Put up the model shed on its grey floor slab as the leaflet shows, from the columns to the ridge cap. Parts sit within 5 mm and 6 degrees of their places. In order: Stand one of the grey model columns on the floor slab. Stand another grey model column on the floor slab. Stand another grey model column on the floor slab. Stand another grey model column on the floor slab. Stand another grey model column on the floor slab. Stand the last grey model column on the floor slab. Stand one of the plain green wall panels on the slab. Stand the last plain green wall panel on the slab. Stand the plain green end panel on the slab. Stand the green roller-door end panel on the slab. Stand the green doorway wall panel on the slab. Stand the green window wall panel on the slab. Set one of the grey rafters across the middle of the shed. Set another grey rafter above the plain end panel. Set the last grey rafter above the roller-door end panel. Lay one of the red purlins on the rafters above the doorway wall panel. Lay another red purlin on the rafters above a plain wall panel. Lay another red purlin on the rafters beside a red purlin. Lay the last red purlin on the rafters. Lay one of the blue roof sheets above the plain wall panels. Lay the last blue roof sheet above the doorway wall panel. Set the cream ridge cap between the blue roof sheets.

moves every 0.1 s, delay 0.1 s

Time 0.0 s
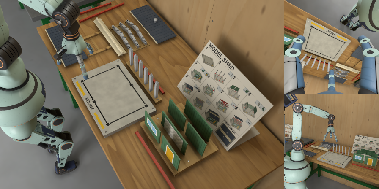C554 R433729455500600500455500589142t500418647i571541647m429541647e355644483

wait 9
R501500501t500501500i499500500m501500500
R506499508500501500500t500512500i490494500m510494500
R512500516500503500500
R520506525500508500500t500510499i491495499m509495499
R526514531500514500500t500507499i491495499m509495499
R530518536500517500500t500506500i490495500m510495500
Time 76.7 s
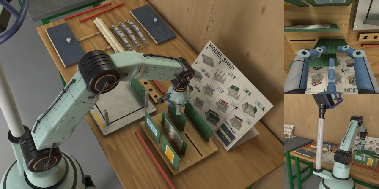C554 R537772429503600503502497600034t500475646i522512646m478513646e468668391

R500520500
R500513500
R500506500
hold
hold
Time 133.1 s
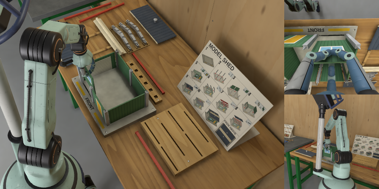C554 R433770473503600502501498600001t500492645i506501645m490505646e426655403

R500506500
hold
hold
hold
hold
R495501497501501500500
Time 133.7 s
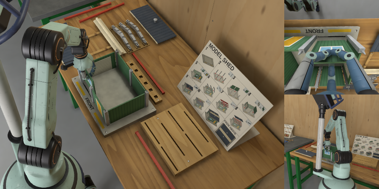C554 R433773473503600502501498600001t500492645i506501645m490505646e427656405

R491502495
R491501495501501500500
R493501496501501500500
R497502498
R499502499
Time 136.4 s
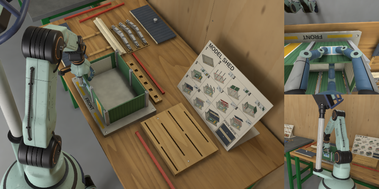C554 R430780471503600504503496600027t500479647i518510646m481511647e426657407

R500487500t500497500i503502500
R500476500
R500468500
R500465500m499500500
R500467500
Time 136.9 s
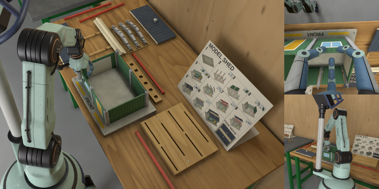C554 R430768471503600504503496600034t500475647i522513647m479512647e425653401

R500474500
R500482501
R500491501
hold
hold
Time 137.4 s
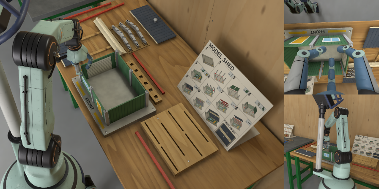C554 R430758471503600504503496600034t500475647i522513647m478512647e424651395

hold
B500501500
B500503500
B501506500
B502509500
B503512500
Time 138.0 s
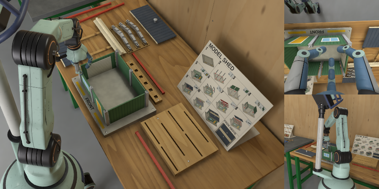C554 R429758473503600504503496600034t500475647i522513647m478512647e424651396

B503514500
B503517500
B504520501
B504523501
R500501501 B505525500
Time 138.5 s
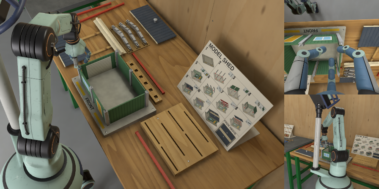C554 R426758482503600504503496600034t500475647i522513647m478512647e421651404

B505527500
B506530500
B506532500
B506534501
B506535501
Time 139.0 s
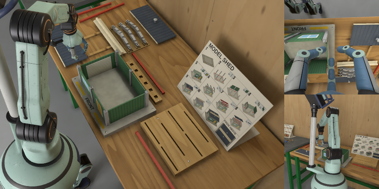C554 R421758497503600504503496600034t500475647i522513647m478512647e416651419

B507536500
B508537500
B507538501
B507539501
B508540500
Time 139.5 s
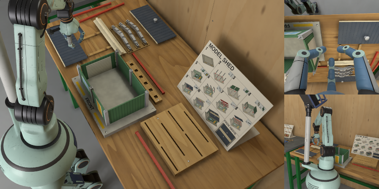C554 R414758516503600504502496600034t500475647i522513647m478512647e410651438

B508540500
B507540501
B507540501
B508539500
B508539500
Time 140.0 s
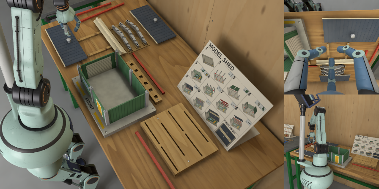C554 R407758537503600504502496600034t500475647i522513647m478512647e402651459

B507538501
B507537501
B507534500
B506533500
B506532500
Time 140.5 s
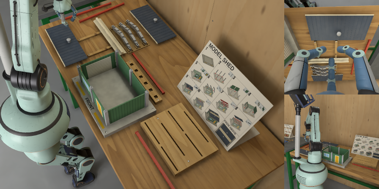C554 R400758556503600504502496600034t500475647i522513647m478512647e396651478

B506531501
B505528501
B505526500
B504523500
B504521500
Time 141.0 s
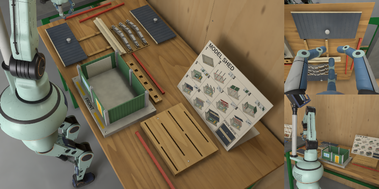C554 R395758571503600504502496600034t500475647i522513647m478512647e390651494

B503518500
B503515500
B503512501
B502509500
B501507500
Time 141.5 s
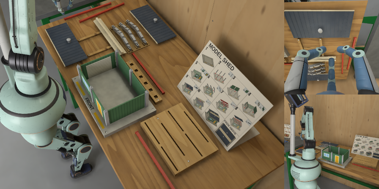C554 R392758579503600504502496600034t500475647i522513647m478512647e387651503

hold
hold
hold
R510499498t500496500i503502500m497502500
R521499497
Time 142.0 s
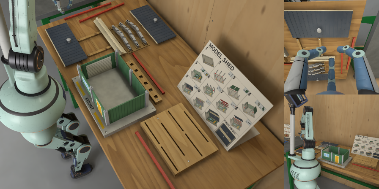C554 R392758580503600504502496600034t500475647i522513647m478512647e387651504

R533505496
R541511494
R547516493
R550518493500500499500
R550519493
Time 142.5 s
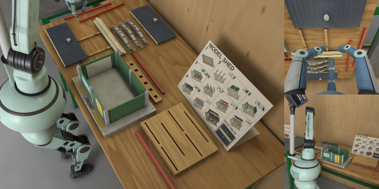C554 R412763578502600504502496600041t500471647i525514647m475514647e392652505

R551519493
R550519493500501498500
R551519493
R551519493
R551519493
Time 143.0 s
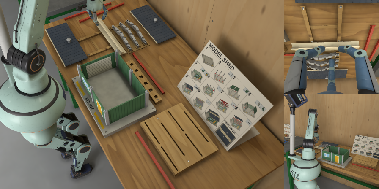C554 R440773574504600504503496600042t500471647i525514647m475514647e403658511

R549519494
R546520494
R537519495
R528517496
R516514498
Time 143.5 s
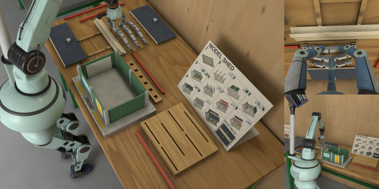C554 R463784571504600504503496600042t500471647i525514647m475514647e417667515

R506511499
R500506500
hold
hold
hold
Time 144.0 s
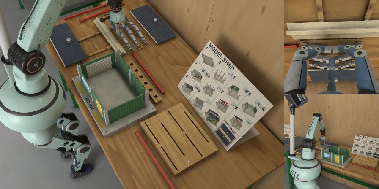C554 R466787571504600504503496600042t500471647i525514647m475514647e420670517

hold
R501505501
R501511501
R501516500
R501518500
R500516500
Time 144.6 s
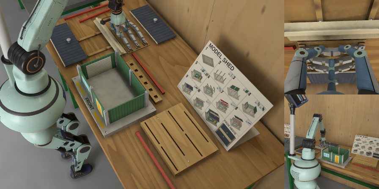C554 R466793571504600504503496600042t500471647i525514647m475514647e422672519

R500510500
R500505500
hold
hold
Rt500505500i496497500m505497500
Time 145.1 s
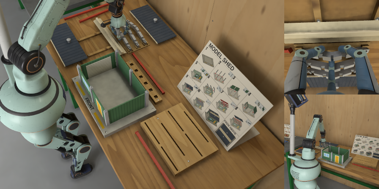C554 R466796571504600504503496600042t500471647i525514647m475514647e423675520

hold
Rt500505500i496497500m505497500
Rt500505500i496498500m505497500
Rt500505500i496498500m505497500
Rt500505500i495498500m505497500
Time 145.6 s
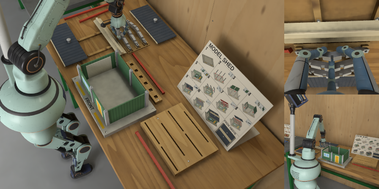C554 R466796571504600504503496600027t500478647i520511647m482510647e423675520

Rt500505500i495498500m505497500
Rt500505500i495497500m501500500
Rt500501500i495497500
Rt500499500i494497500
Ri494497500
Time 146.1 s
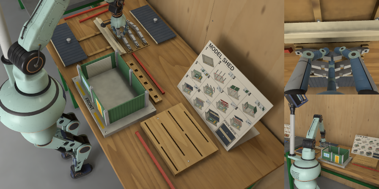C554 R466796571504600504503496600019t500483647i514508647m483510648e423675520

Ri493497499
Ri492496499m502499499
Ri492496499
Rt500504498i493497496m507497497
Rt500511495i486494490m516492492
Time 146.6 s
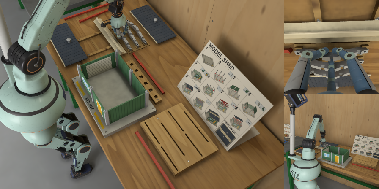C554 R466796571504600504503496600016t500482647i509503649m482510648e423675520

Rt500516492i479490484m523488487
Rt500514493i478491484m525487485
R500498500i480494488
R499492500t500511494i481494488m525486484
R499484500m524487485
